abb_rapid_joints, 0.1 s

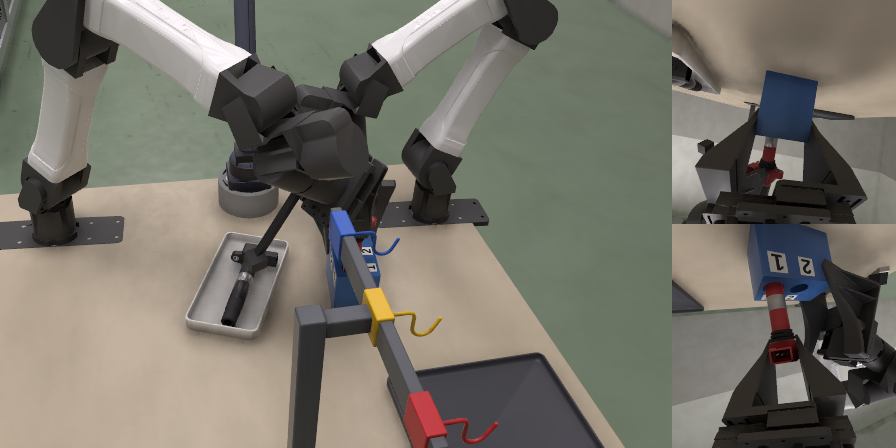R joints 50 21 85 43 41 -53, 270 114 141, -37 74 -57, -89 -45 0, 30. L joints 81 -25 149 38 143 68, 200 127 52, 82 -6 -58, 7 100 0, 60. Camera 980 -92 685, -78 20 -59, 19 98 7
T_ROB_R: MoveAbsJ [49.9,21.5,85.4,43.1,40.8,-52.6], vmax, fine, tool0;
T_ROB_R: g_MoveTo 29.7;
T_ROB_L: MoveAbsJ [81.0,-25.5,149.4,38.0,142.8,67.9], vmax, fine, tool0;
T_ROB_L: g_MoveTo 59.8;

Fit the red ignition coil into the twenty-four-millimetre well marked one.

T_ROB_R: MoveAbsJ [49.9,21.5,85.3,43.2,40.8,-52.6], vmax, fine, tool0;
T_ROB_R: g_MoveTo 59.7;
T_ROB_L: MoveAbsJ [81.0,-25.4,149.4,38.0,142.8,68.0], vmax, fine, tool0;
T_ROB_L: g_MoveTo 74.1;
